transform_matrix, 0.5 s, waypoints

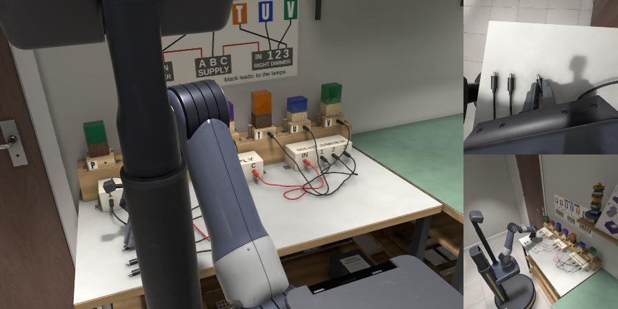R 496 194 20, -16 39 -91, 92 39 0, 11. Base. Camera -335 176 621, 86 -27 -43, -33 -94 -5
matrix: -0.359 0.919 -0.162 0.496 0.833 0.394 0.389 0.194 0.421 0.005 -0.907 0.020; gripper: 0.011
base: 0.000 0.000 0.000

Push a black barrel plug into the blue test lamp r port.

matrix: 0.037 0.999 0.024 0.539 0.904 -0.044 0.425 0.133 0.426 0.006 -0.905 0.118; gripper: 0.000
